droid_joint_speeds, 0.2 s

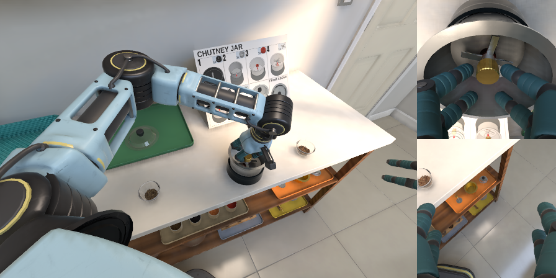R joints 43 60 -31 122 -125 82 -55, 539 -251 190, 63 11 -77, 17 -99 0, 112, tips 19 -66 131, 19 66 131, -19 66 131, -19 -66 131. L joints 94 31 -103 103 -105 88 -148, 490 133 79, 20 23 -95, -76 65 0, 29, tips 18 23 131, 19 -22 131, -19 -19 130, -19 18 129. Torso joints 686. Base. Head 32 48. Camera 120 41 545, 56 36 -74, 54 -84 0

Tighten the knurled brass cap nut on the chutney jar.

[0.00, 0.00, 0.00, 0.00, 0.00, 0.00, 0.00, 0.00, 0.000, 0.000, 0.000, 0.000, 0.000, 0.000, 0.000, 0.000, 0.000, 0.000, 0.000, 0.000, 0.02, -0.10, 0.08, -0.16, 0.19, 0.25, 0.58, 0.73, 0.000, 0.000, 0.000, 0.000, 0.000, 0.000, 0.000, -0.005, 0.002, 0.000, 0.005, 0.002, 0.000, 0.000, 0.000, 0.00, 0.00, 0.00]
